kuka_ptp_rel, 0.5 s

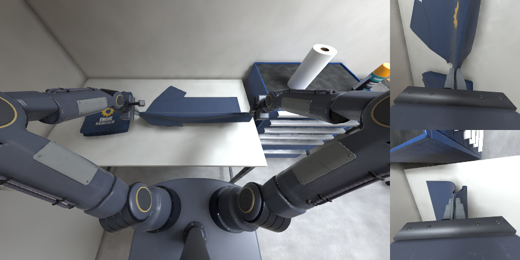R joints 15 17 4 110 -31 24 -81, 505 -310 991, 47 1 -88, -88 0 -47, 4. L joints 16 17 4 110 -32 24 -81, 505 318 993, 47 0 -88, -88 1 -47, 4. Torso joints 536. Base. Head 0 57. Camera 42 0 1536, 54 0 -84, 0 -100 0

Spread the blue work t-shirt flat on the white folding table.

R: PTP_REL {A1 -1.80, A2 -1.48, A3 -5.44, A4 8.44, A5 -6.52, A6 -9.34, A7 5.36}
R: GRIP(0.5)
L: PTP_REL {A1 -0.49, A2 -1.60, A3 -4.26, A4 8.28, A5 -5.03, A6 -9.08, A7 3.67}
L: GRIP(0.0)
